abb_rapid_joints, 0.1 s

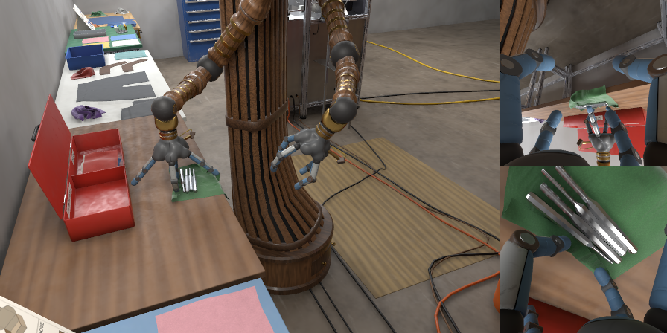R joints 9 -44 73 109 41 -92 -22, -132 -639 877, 0 0 -100, 61 -79 0, 60, tips 0 -40 179, 146 0 158, 0 39 179, -146 0 158. L joints -50 47 -39 46 63 -88 -138, 241 -474 932, -56 -12 -82, 71 -57 -40, 119, tips 0 70 179, 70 0 179, 0 -69 179, -69 0 179. Torso joints 531. Base. Camera 654 -1505 1599, -42 75 -51, 88 47 -3
T_ROB_R: MoveAbsJ [9.4,-43.6,72.6,109.0,41.3,-92.2,-21.5], vmax, fine, tool0;
T_ROB_R: g_MoveTo 59.7;
T_ROB_R: Set_thumb [0.0,-40.0,179.0];
T_ROB_R: Set_index [145.8,0.1,157.7];
T_ROB_R: Set_middle [0.0,39.3,178.7];
T_ROB_R: Set_ring [-146.0,-0.1,157.6];
T_ROB_L: MoveAbsJ [-49.6,47.1,-39.4,46.4,62.5,-87.6,-138.2], vmax, fine, tool0;
T_ROB_L: g_MoveTo 119.4;
T_ROB_L: Set_thumb [0.0,69.6,178.7];
T_ROB_L: Set_index [69.6,0.1,178.5];
T_ROB_L: Set_middle [0.0,-69.3,178.6];
T_ROB_L: Set_ring [-69.2,0.0,178.6];
Set_torso [530.9];
Set_base [0.0,0.0,0.0];

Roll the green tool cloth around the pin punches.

T_ROB_R: MoveAbsJ [9.4,-43.4,72.4,108.5,41.1,-91.7,-21.7], vmax, fine, tool0;
T_ROB_R: g_MoveTo 59.8;
T_ROB_R: Set_thumb [0.0,-40.1,179.0];
T_ROB_R: Set_index [146.1,0.2,157.5];
T_ROB_R: Set_middle [0.0,39.7,179.5];
T_ROB_R: Set_ring [-145.4,-0.1,158.2];
T_ROB_L: g_MoveTo 119.5;
T_ROB_L: Set_thumb [0.0,69.2,178.8];
T_ROB_L: Set_index [69.2,0.1,178.6];
T_ROB_L: Set_middle [0.0,-69.8,178.6];
T_ROB_L: Set_ring [-68.9,0.0,178.6];
Set_base [0.1,-0.1,0.0];
